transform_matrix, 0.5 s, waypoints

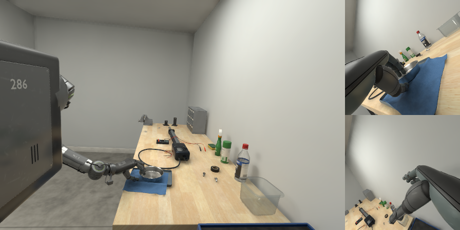R 719 -55 813, -8 88 -47, 93 23 29, 114, tips 18 -13 147, 25 124 148, 5 125 149, -15 125 145, -33 123 122. L 311 659 43, 58 36 -73, -65 -34 -68, 29, tips 18 -33 148, 25 -79 149, 5 -79 149, -15 -82 145, -33 -82 130. Camera 372 -270 575, 11 98 -17, 99 -9 8
right matrix: -0.366 0.927 -0.076 0.719 0.410 0.234 0.881 -0.055 0.835 0.292 -0.466 0.813; gripper: 0.114; thumb: 0.018 -0.013 0.147; index: 0.025 0.124 0.148; middle: 0.005 0.125 0.149; ring: -0.015 0.125 0.145; little: -0.033 0.123 0.122
left matrix: 0.495 -0.649 0.578 0.311 -0.868 -0.339 0.362 0.659 -0.039 -0.681 -0.731 0.043; gripper: 0.029; thumb: 0.018 -0.033 0.148; index: 0.025 -0.079 0.149; middle: 0.005 -0.079 0.149; ring: -0.015 -0.082 0.145; little: -0.033 -0.082 0.130

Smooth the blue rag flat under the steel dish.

right matrix: -0.367 0.927 -0.075 0.718 0.409 0.234 0.882 -0.056 0.835 0.293 -0.465 0.813
left matrix: 0.490 -0.678 0.547 0.300 -0.871 -0.355 0.340 0.675 -0.036 -0.643 -0.765 0.112; gripper: 0.057; thumb: 0.018 -0.015 0.148; index: 0.025 -0.093 0.149; middle: 0.005 -0.093 0.149; ring: -0.015 -0.094 0.145; little: -0.033 -0.096 0.130
